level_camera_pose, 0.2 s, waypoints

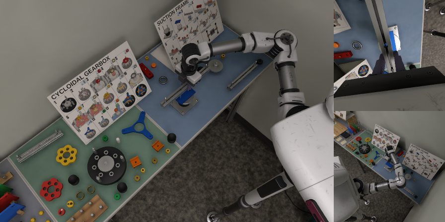R 101 1066 672, -1 100 -1, 70 0 -72, 25. Base. Camera 1227, 1 89 45, 100 -1 0
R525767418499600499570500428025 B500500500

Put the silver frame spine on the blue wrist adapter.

R526768418499600499570500428000
